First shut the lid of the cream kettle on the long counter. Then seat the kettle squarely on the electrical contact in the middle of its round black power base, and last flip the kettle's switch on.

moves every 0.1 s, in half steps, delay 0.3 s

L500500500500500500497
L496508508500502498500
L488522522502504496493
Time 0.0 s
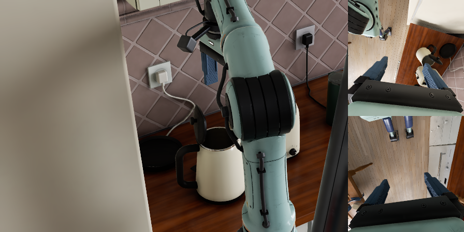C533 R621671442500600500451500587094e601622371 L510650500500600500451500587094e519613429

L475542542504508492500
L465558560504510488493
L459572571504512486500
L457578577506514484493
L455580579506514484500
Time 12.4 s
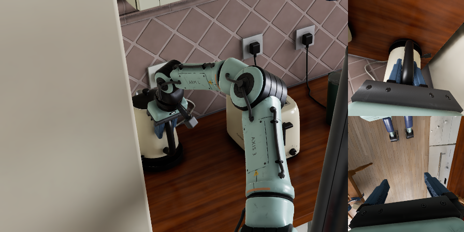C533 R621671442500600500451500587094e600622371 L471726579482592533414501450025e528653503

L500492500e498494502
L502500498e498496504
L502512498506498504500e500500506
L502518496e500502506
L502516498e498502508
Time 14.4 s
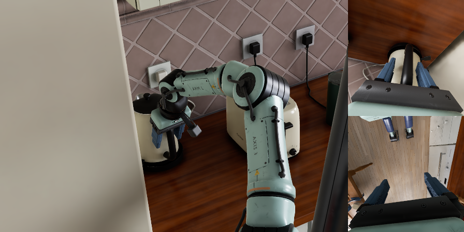C533 R621671442500600500451500587094e601622371 L473732577481592534414501449056e529652503

L439532429
L409536455494500498477
L398530501
L401522543494500498465
L409514577
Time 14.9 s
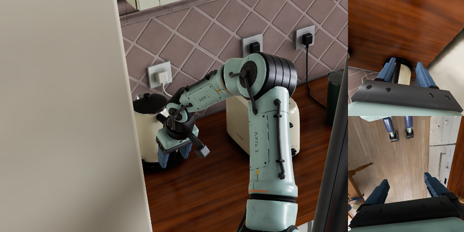C533 R621671442500600500451500587094e601622371 L474735558481592533414500449056e529640494

L417514587496500500491
L439524577
L461536561498500500500
L483544540
L496544524
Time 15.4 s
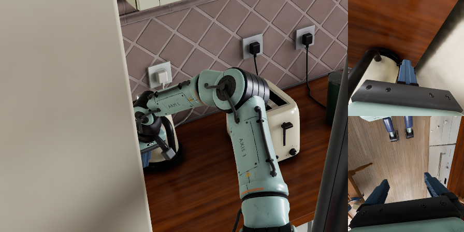C533 R621671442500600500451500587094e601622370 L453740566482594529414499449000e517656505

L502538510498500502500
L502532504496500504500
L502522502
hold
hold
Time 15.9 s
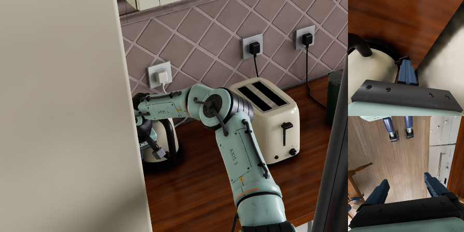C533 R621671442500600500451500587094e601622371 L448748575482594528414498449000e511669510

hold
L500496500500500498500e504498500
L500472494502500496500e506478494
L508444472e520442482
L519422444502500500510e534408466
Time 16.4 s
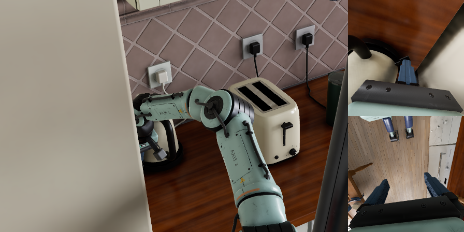C533 R621671441500600500451500587094e601622371 L449749575480594527414497449000e511670510

L539424417502500500509e549388451
L553438401500500500540e553380437
L567450397500500500540e551382425
L571454403498500500540
L563464419498500500540
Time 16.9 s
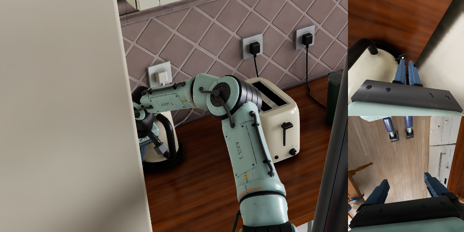C533 R621671442500600500451500587094e601622371 L451738567481594529414499449010e516657505

L547474439498500498540
L527486464498500498524
hold
hold
L502500500500500500500
